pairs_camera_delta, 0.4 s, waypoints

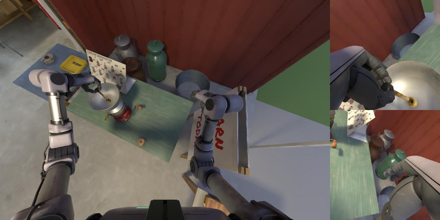R 189 -32 648, 0 36 93, -50 -81 31, 96, tips 15 -12 123, 26 105 124, 5 106 125, -16 106 122, -40 102 103. L -402 -120 649, 1 37 93, -64 71 -27, 13, tips 15 -31 124, 22 -59 125, 5 -59 126, -12 -43 55, -28 -40 50. Base. Head 0 69. Camera 987, 0 -36 -93

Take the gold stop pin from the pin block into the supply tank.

R: position x=+0 y=+0 z=+0 thumb thumb_x=+0 thumb_y=+0 thumb_z=+0 index index_x=+0 index_y=+0 index_z=+0 middle middle_x=+0 middle_y=+0 middle_z=+0 ring ring_x=+0 ring_y=+0 ring_z=+0 little little_x=+0 little_y=+0 little_z=+0 | L: position x=+0 y=+2 z=+3 rotation rx=+0.3 ry=-0.8 rz=-0.1 grip=-13 thumb thumb_x=+2 thumb_y=-19 thumb_z=-7 index index_x=-1 index_y=+9 index_z=-3 middle middle_x=+0 middle_y=+13 middle_z=-6 ring ring_x=+0 ring_y=+1 ring_z=+0 little little_x=+0 little_y=+1 little_z=+1 | base forward=+0 left=+0 turn_left=+0.0 | head pan=-0.1 tilt=+0.0
